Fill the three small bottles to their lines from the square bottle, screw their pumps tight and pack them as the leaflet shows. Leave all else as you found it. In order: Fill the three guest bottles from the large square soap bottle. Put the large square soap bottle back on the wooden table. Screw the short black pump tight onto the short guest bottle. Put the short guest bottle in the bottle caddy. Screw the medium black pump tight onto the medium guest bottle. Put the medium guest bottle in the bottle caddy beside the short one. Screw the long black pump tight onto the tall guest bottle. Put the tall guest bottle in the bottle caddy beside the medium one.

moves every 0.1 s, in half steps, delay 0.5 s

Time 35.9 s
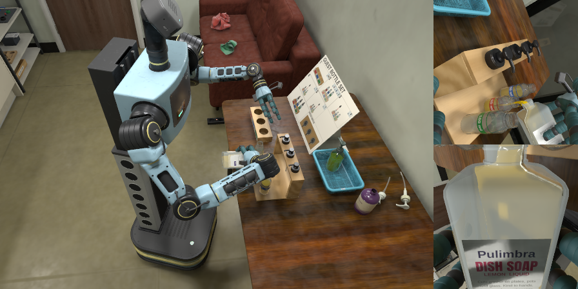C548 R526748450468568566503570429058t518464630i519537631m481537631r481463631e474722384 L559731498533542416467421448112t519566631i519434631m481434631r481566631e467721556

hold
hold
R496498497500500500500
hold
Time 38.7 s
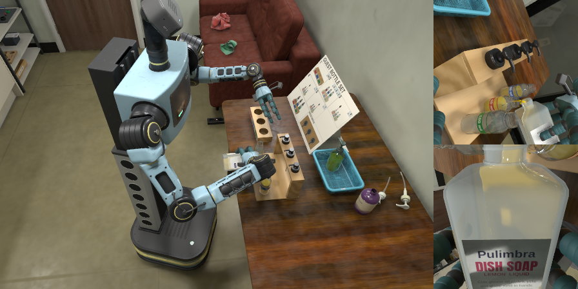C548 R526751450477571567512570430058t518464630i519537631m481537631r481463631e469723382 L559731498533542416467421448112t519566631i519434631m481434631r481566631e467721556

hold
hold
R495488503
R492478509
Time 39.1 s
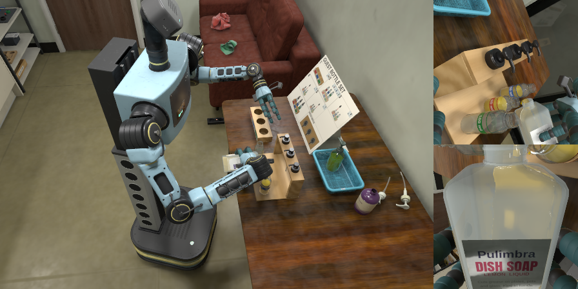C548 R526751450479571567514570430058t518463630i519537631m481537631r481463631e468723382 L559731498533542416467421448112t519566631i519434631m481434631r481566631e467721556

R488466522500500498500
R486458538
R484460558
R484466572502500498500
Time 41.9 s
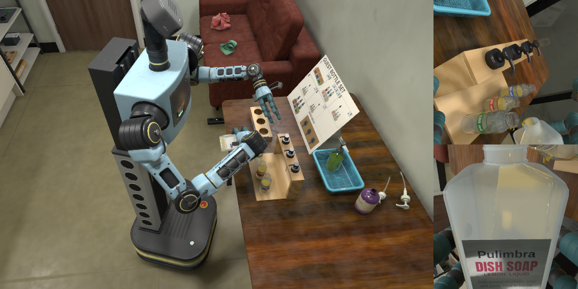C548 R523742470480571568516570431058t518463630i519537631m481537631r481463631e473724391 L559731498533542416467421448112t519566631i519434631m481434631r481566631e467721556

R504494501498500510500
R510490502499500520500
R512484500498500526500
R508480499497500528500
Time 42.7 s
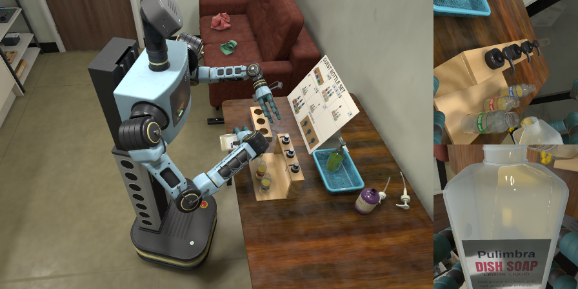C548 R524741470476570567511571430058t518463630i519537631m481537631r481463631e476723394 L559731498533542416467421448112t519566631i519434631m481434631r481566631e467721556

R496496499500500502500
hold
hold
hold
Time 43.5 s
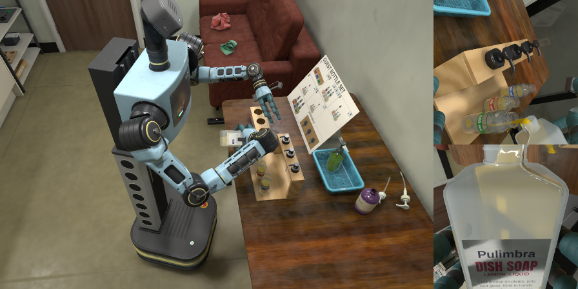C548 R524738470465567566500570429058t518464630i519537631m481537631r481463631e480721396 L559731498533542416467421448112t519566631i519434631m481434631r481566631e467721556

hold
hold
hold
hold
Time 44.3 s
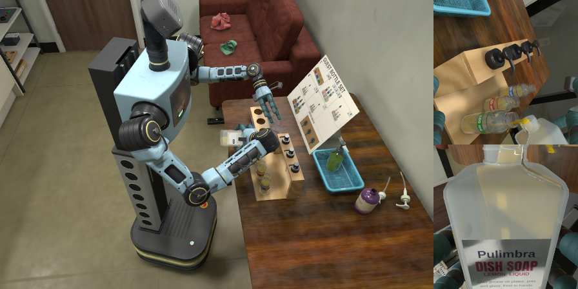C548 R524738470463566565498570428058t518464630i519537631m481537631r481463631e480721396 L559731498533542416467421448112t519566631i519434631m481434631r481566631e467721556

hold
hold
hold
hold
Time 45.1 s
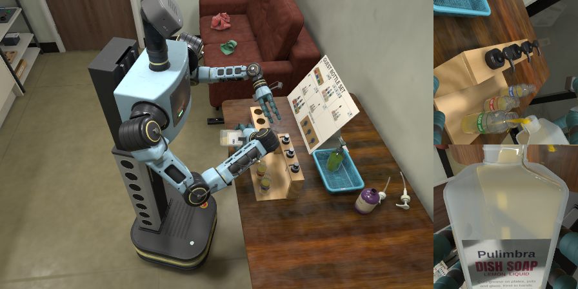C548 R524737470463566565498570428058t518463630i519537631m481537631r481463631e480721396 L559731498533542416467421448112t519566631i519434631m481434631r481566631e467721556

R500494500499500504500
hold
hold
hold
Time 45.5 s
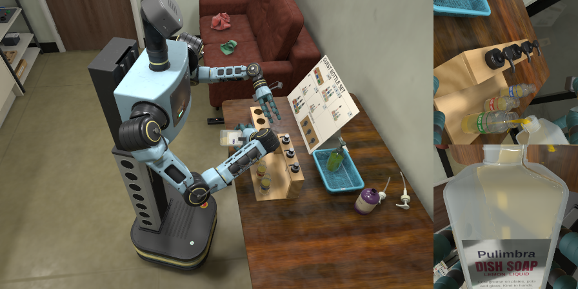C548 R524737470463566566498570429058t518463630i519537631m481537631r481463631e481721396 L559731498533542416467421448112t519566631i519434631m481434631r481566631e467721556

hold
hold
hold
R498498498500500502500
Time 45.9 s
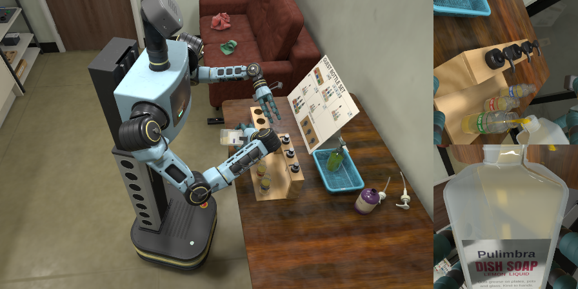C548 R524737470461565565496570428058t518464630i519537631m481537631r481463631e481720397 L559731498533542416467421448112t519566631i519434631m481434631r481566631e467721556

Re509494493
R498496498
hold
hold
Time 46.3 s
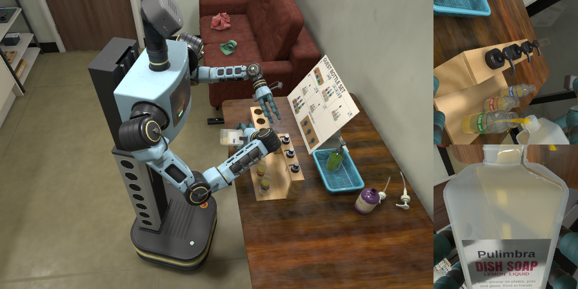C548 R524737470461565565496570428058t518463630i519537631m481537631r481463631e481720397 L559731498533542416467421448112t519566631i519434631m481434631r481566631e467721556

hold
hold
hold
hold
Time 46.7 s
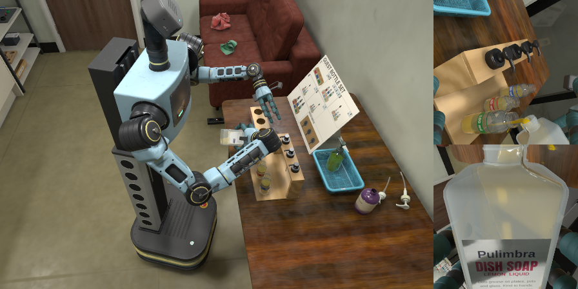C548 R524737470461565565496569428058t518463630i519537631m481537631r481463631e482720396 L559731498533542416467421448112t519566631i519434631m481434631r481566631e467721556

hold
hold
R498496500500500502500
R500496500499500504500
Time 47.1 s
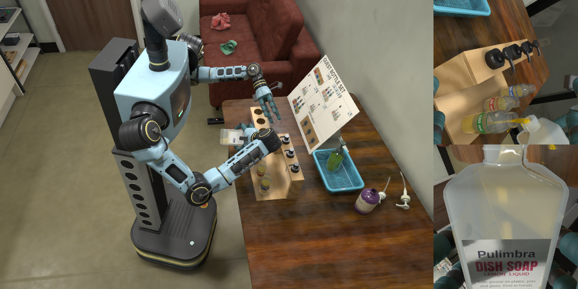C548 R524737470461565565496569428058t518463630i519537631m481537631r481463631e482720396 L559731498533542416467421448112t519566631i519434631m481434631r481566631e467721556

R500496498499500506500
R500496498
hold
hold
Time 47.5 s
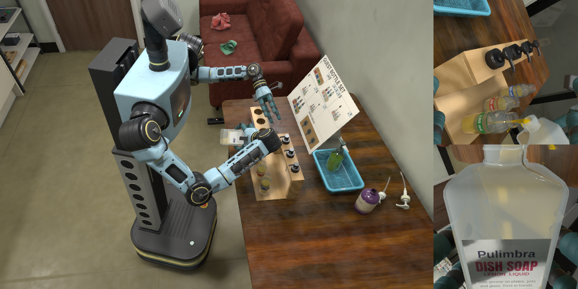C548 R524737470461565565495569428058t518463630i519537631m481537631r481463631e482720396 L559731498533542416467421448112t519566631i519434631m481434631r481566631e467721556

hold
hold
hold
R498496500502500502500
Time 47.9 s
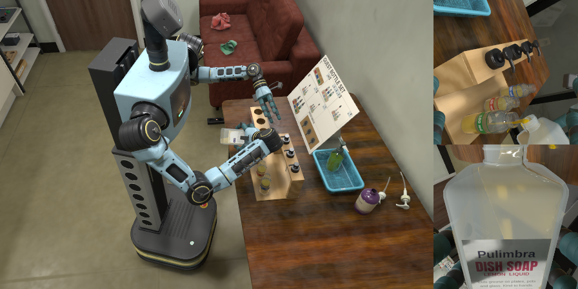C548 R525736470459564565494569428058t518463630i519537631m481537631r481463631e483719397 L559731498533542416467421448112t519566631i519434631m481434631r481566631e467721556

R498496500501500504500e509492493
hold
R498496498500500502500
hold
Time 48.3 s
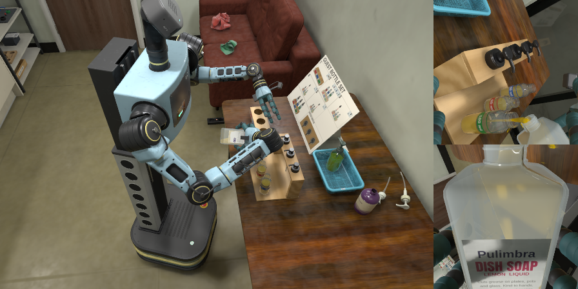C548 R525736470459564565493569428058t518463630i519537631m481537631r481463631e483719397 L559731498533542416467421448112t519566631i519434631m481434631r481566631e467721556

hold
hold
hold
hold
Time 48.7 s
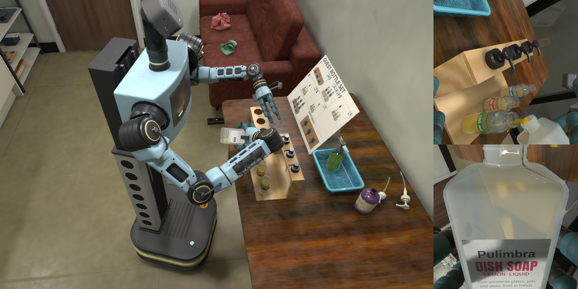C548 R525736470458563565492569428058t518463630i519537631m481537631r481463631e484718396 L559731498533542416467421448112t519566631i519434631m481434631r481566631e467721556

hold
hold
hold
hold
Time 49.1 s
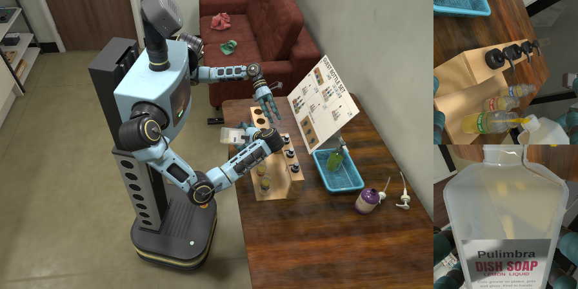C548 R525736470457563565492569428058t518463630i519537631m481537631r481463631e484718396 L559731498533542416467421448112t519566631i519434631m481434631r481566631e467721556

hold
hold
hold
R500498498
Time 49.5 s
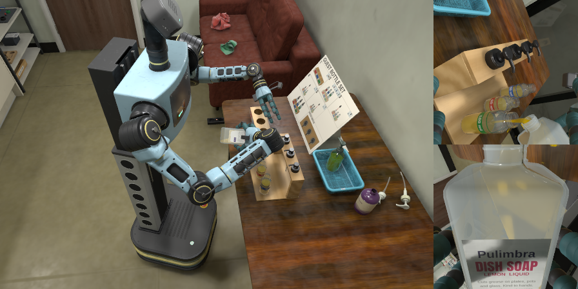C548 R525735470457563565492569428058t518463630i519537631m481537631r481463631e484718396 L559731498533542416467421448112t519566631i519434631m481434631r481566631e467721556

hold
hold
hold
hold
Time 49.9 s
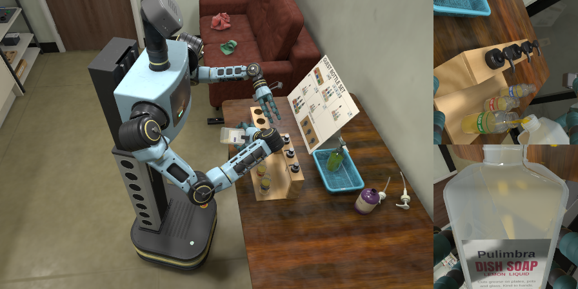C548 R525735470457563565492569428058t518463630i519537631m481537631r481463631e484718396 L559731498533542416467421448112t519566631i519434631m481434631r481566631e467721556

hold
hold
R498498500500500502500
R498496500499500504500
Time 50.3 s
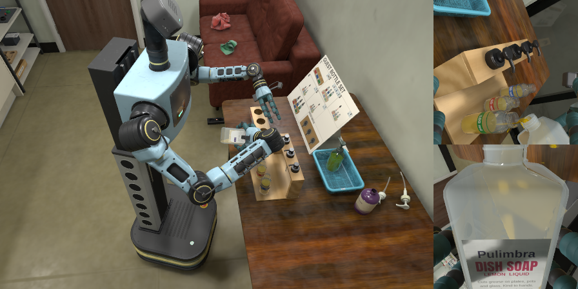C548 R525735470457563565492569428058t518463630i519537631m481537631r481463631e484718396 L559731498533542416467421448112t519566631i519434631m481434631r481566631e467721556

hold
R498498498
hold
R498502498501500496500
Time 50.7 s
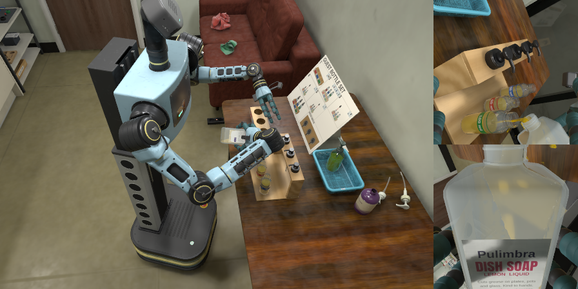C548 R525735470457563565492569428058t518463630i519537631m481537631r481463631e485718396 L559731498533542416467421448112t519566631i519434631m481434631r481566631e467721556

R498508498502500486500
R496514499502500476500
R492518499503500470500
R490518496503500470500
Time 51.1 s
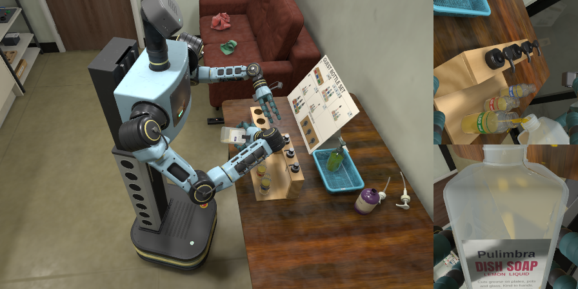C548 R525735470456562565491569428058t518463630i519537631m481537631r481463631e485718396 L559731498533542416467421448112t519566631i519434631m481434631r481566631e467721556

R492512497504500478500
R494506497
hold
hold
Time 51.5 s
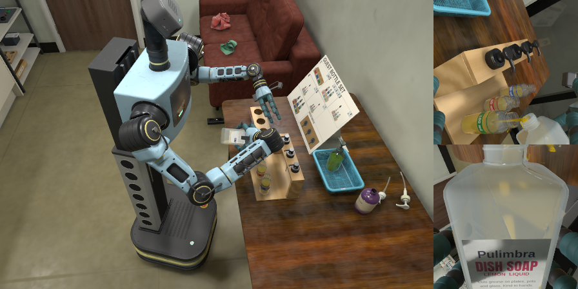C548 R525737470462565565496570428058t518463630i519537631m481537631r481463631e483719394 L559731498533542416467421448112t519566631i519434631m481434631r481566631e467721556

hold
hold
hold
hold
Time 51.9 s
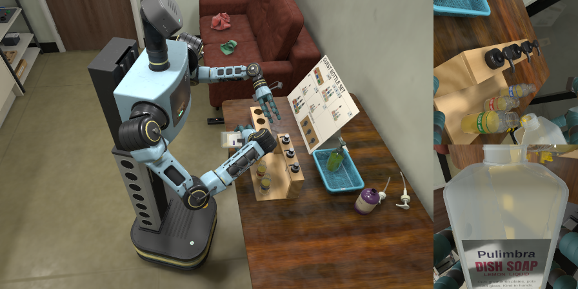C548 R524739470469568566504571429058t518463630i519537631m481537631r481463631e480721392 L559731498533542416467421448112t519566631i519434631m481434631r481566631e467721556

hold
hold
R498498500
hold
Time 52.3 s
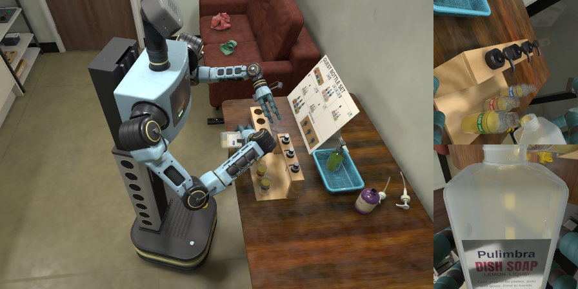C548 R524739470469568566505571429058t518463630i519537631m481537631r481463631e480721392 L559731498533542416467421448112t519566631i519434631m481434631r481566631e467721556

hold
hold
hold
hold
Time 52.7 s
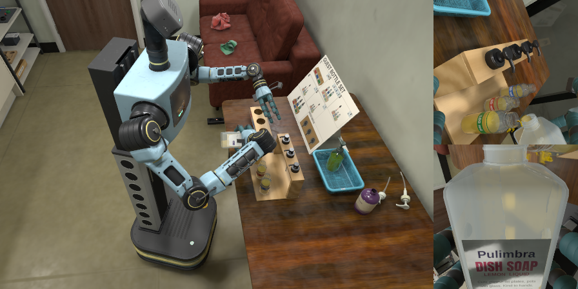C548 R524739470469568566504571429058t518463630i519537631m481537631r481463631e480721392 L559731498533542416467421448112t519566631i519434631m481434631r481566631e467721556

hold
R491494492497502493500
R484488485495506483500
R479482466491512468500
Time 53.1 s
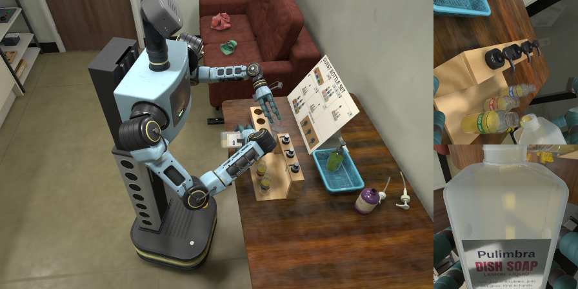C548 R524739470469568566504571429058t518463630i519537631m481537631r481463631e480721392 L559731498533542416467421448112t519566631i519434631m481434631r481566631e467721556

R479478444487518455500
R489476417485522445500
R504480399483524441500
R520490390482524438500
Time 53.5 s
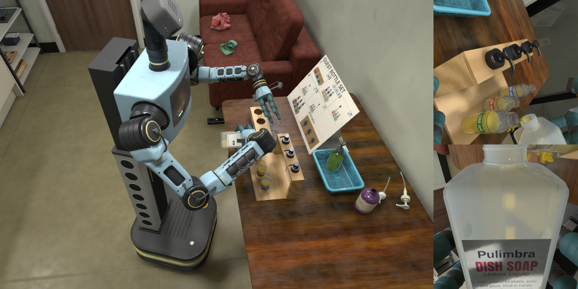C548 R524739470471569566505570429058t518463630i519537631m481537631r481463631e478721391 L559731498533542416467421448112t519566631i519434631m481434631r481566631e467721556

R531500386482524438500
R541510387480524438500
R547518386480524438500
R553524387480524438500
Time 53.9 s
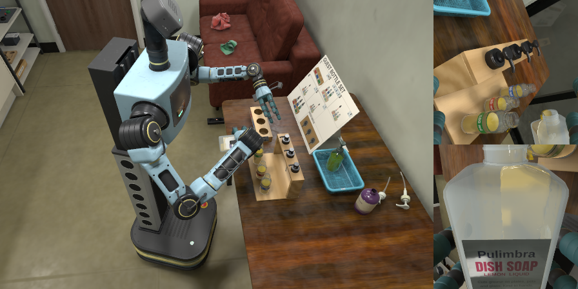C548 R522736460497578562515562423058t518463630i519537631m481537631r481463631e468722379 L559731498533542415467421448112t519566631i519434631m481434631r481566631e467721556

R557526388480526436500
R565532389480526436500
R575536389480526436500e431490491
R587544391480526436500e451508516
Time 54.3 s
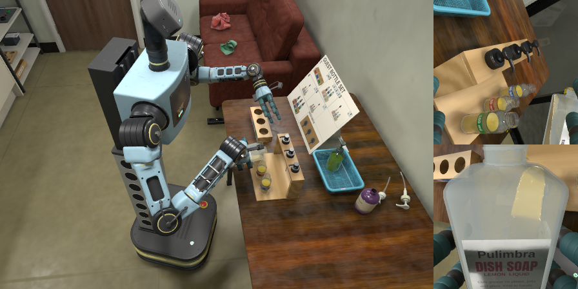C548 R529736441533579552522546414058t518463630i519537631m481537631r481463631e454719365 L559731498533542416467421448112t519566631i519434631m481434631r481566631e467721556

R597550392480526436500
R602554395480526438500
R601556401481524442500
R597558417484520451500
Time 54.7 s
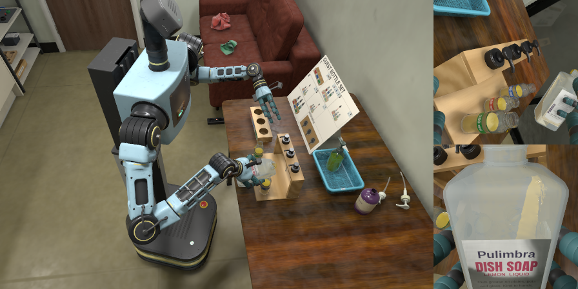C548 R540740423566566536523529407058t518463630i519537631m481537631r481463631e440715360 L559731498533542416467421448112t519566631i519434631m481434631r481566631e467721556

R588558435488516462500
R568558458492512474500
R549556476494510485500
R526548488
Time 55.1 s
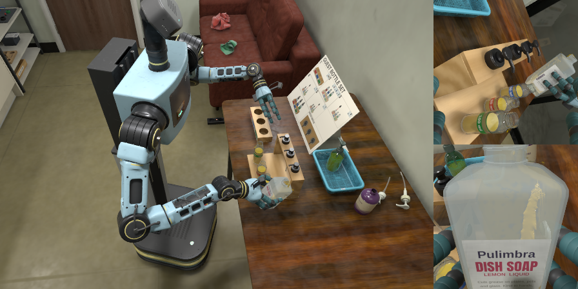C548 R557747405589540520517511402058t518463630i519537631m481537631r481463631e437721368 L559731498533542416467422448112t519566631i519434631m481434631r481566631e467721556

R511540496
R502526500
R498516500500500500500
hold
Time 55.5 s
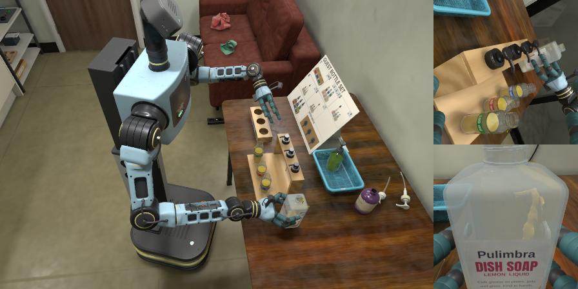C548 R571756394597521510510501401058t518463630i519537631m481537631r481463631e444728381 L559731498533542416467422448112t519566631i519434631m481434631r481566631e467721556

hold
hold
hold
hold
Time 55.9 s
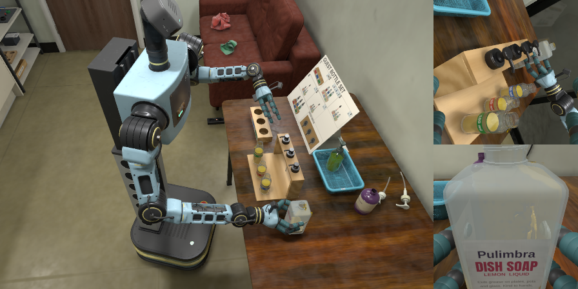C548 R574762394598519508508500400058t518463630i519537631m481537631r481463631e447729386 L559731498533542416467421448112t519566631i519434631m481434631r481566631e467721556

hold
hold
hold
hold
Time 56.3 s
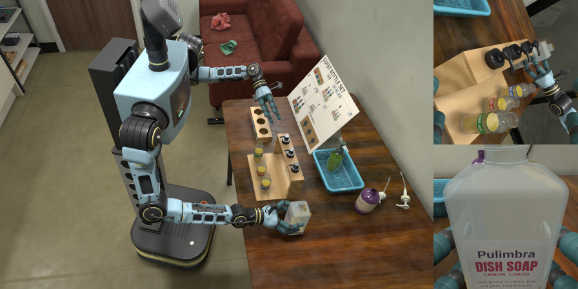C548 R574763393598519508508500400058t518463630i519537631m481537631r481463631e447729385 L559731498533542416467421448112t519566631i519434631m481434631r481566631e467721556

Rt500519496i500470493m500470493r500529493 L499496492495498515500t500489500i500511500m500511500r500489500
Rt500502500i500497500m500497500r500503500 L503492482489494533500t500488500i500512500m500512500r500488500
Rt500498500i500502500m500502500r500498500 L509488467477486563500t500489500i500511500m500512500r500489500
R500498500t500496500i500504500m500504500r500496500 L514484454471480590500t500489499i500511499m500511499r500489499
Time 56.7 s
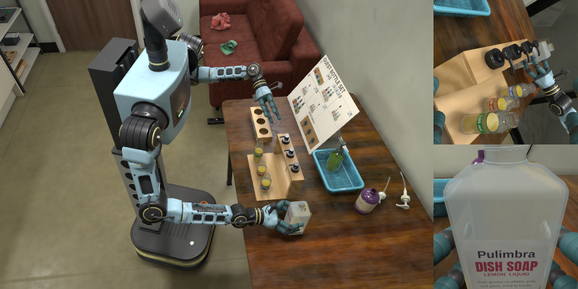C548 R574763393598519508508500400058t518463630i519537631m481537631r481463631e447729385 L559731498533542416467421448112t519566631i519434631m481434631r481566631e467721556

Rt500491500i500508500m500508500r500491500 L519482444471478613500t500489500i500511500m500511500r500489500e585500490
R498496500t500481500i500519499m500519499r500481499 L520480438476478624500t500488500i500511500m500511500r500489500e596498483
R486494500t500485501i500514500m500514500r500485500 L521480435485476629500t500488500i500512500m500512500r500488500e605492479
R472492497t500492501r500490500 L521480433495476631500t500488500i500512500m500512500r500488500e609484475
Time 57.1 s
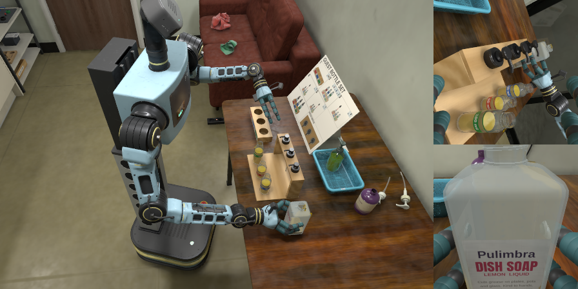C548 R574763393598519508508500400060t518462630i519539631m481539631r481462631e447729385 L560730496530542415477416450097t519556631i519443631m481443631r481557631e470721556

R450488496t500499500r500497500 L522482431509474631500t500488500i500511500m500512500r500489500e613476468
R430486495 L522482429521472629500t500488500i500512500m500512500r500488500e617470456
R414488504 L522484427536468626500t500488500i500512500m500512500r500488500e616464448
R408494517501498496500t500506500i500495500m500495500r500506500 L522486427549462620500t500495500i500512500m500511500r500488500e614456438
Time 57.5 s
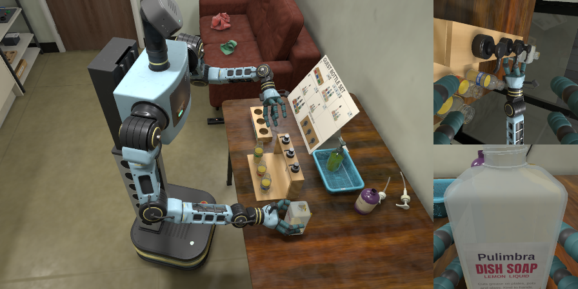C548 R574762393598519508508500400085t518449631i519550632m481550632r481450631e446729385 L563728487513542410538414465072t519543631i519455631m481455631r481545631e485720554

R408502542501496494500t500513500i500489500m500489500r500512500 L524488427561454609500t500495500i500506500m500506500r500494500e607450428
R410508564501492494500t500513500i500489500r500512500 L522490427571446599500t500499500m500502500e599446419
R413514585501490492500t500512500i500489500m500489500r500512500 L522494427579436586500t500493499i500508498m500508498r500492498
R417518598501488492500t500505500i500489500m500489500r500505500 L520496426585428573500t500499500i500502500m500502500r500498500
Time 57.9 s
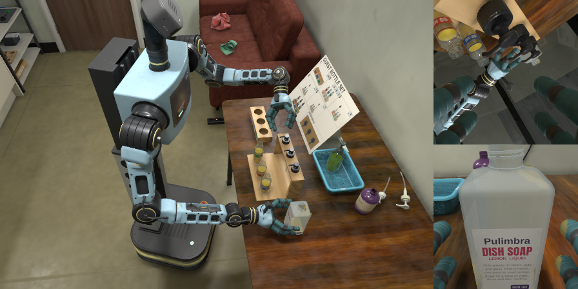C548 R565761393598520508508500400095t518445631i519556631m481556631r481444631e436728384 L566725475491549413590466472044t519528631i519468631m481468631r481532631e504716548

R426520607502486490500t500505500i500496500m500496500r500505500 L518498426590418557500
R433520613502486490500i500496500m500496500r500505500 L518500428590410543500
R444520618502484488500i500497500m500497500r500504500 L518502430587400528500i500499500r500501500
R454520622502484488500t500510499i500484498m500484498r500515499e487496565 L515504432583394514500
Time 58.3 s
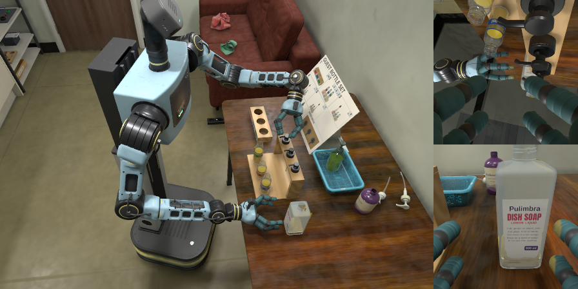C548 R551761400598518511511500401073t518457631i519547631m481547631r481455631e423727390 L570725463475566429594533497031t519523631i519476631m481476631r481524631e520708535

R464520620504484488500t500503500i500496500m500496500r500504500e498498562 L513506435575388500500
R471518615504486490500t500498500i500501500m500501500r500499500 L512510439567390489500
R481516602501488492500 L510516449554404482500
R490512586501490494500i500504500m500504500 L507520461539426482500
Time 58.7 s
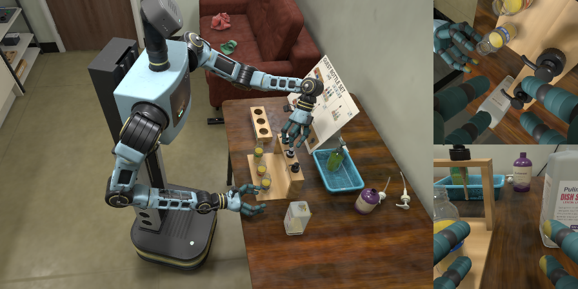C548 R539764418597513518518500402061t518463631i519540631m481540632r481461631e415725401 L573725451475587457567548557027t519522631i519478631m481478631r481522631e530698519

R496508562 L502522476523454485500
R497504540 L500520488
R498502522 L498514498503492496500
R498500510500498500500 L498506500
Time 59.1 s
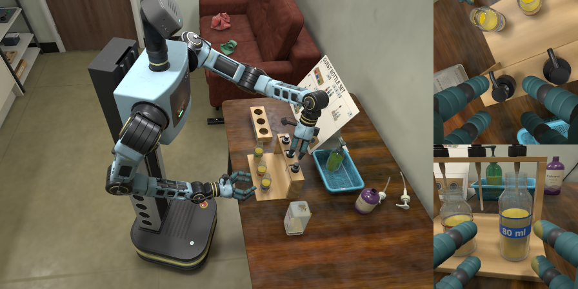C548 R533767438596506526526500403053t518465631i519534631m481535631r481466631e416725412 L576727442491599487516514598028t519522631i519478631m481478631r481522631e532690503

hold
hold
hold
hold
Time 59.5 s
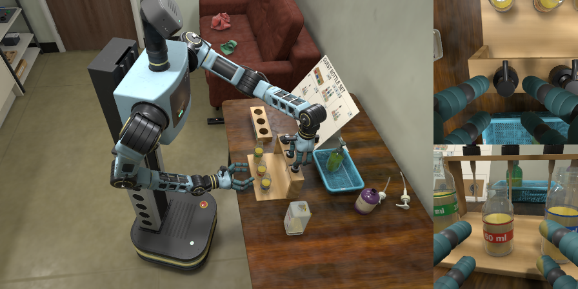C548 R532769448596504529529500404058t518463631i519537631m481537631r481463631e417725416 L577731438500600500490500599028t519522631i519478631m481478631r481522631e531688497

hold
hold
R500500502 L498500502
hold
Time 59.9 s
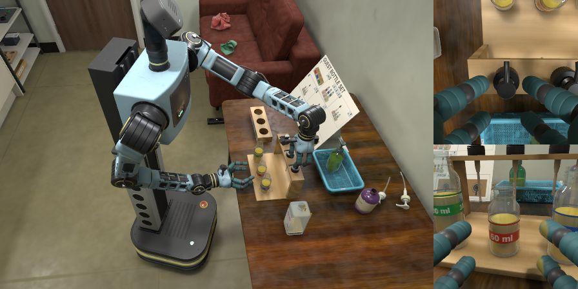C548 R532769448595504530530500405058t518463631i519537631m481537631r481463631e418725415 L577731438500600500489500599028t519522631i519478631m481478631r481522631e531688497

hold
L498498502
hold
L498498502
